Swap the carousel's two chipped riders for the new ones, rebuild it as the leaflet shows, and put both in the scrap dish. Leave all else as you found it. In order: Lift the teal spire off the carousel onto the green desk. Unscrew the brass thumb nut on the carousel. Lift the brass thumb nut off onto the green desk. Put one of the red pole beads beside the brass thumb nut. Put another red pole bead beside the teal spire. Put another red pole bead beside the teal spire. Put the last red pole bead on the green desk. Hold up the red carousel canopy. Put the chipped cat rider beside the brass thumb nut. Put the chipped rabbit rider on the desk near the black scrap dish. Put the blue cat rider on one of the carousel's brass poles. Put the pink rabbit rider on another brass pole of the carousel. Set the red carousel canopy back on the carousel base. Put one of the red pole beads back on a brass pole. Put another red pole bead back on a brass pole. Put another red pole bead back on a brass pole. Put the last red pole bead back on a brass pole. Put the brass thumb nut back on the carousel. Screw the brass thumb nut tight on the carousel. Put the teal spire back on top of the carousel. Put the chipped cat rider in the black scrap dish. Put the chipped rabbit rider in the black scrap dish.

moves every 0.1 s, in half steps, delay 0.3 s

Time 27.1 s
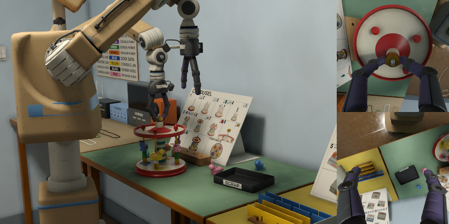C511 R514547611500600500475500597126t500426646i500574647e491475563 L487588706500600499429500430025t500521646i500480647e448491734

L498496496500394500500
L498496496500390500500e502510506
L497496499499390498500
L497496497500390500500
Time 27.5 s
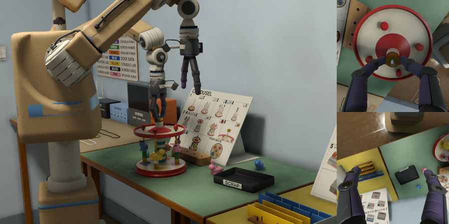C511 R514547612500600500475500597126t500426646i500574647e491475563 L487588706500600500475500403024t500520646i500480647e448493735

L498496496500392500500
L498496496500392500500e504510500
L498496496500392500500
L498496496500392500500
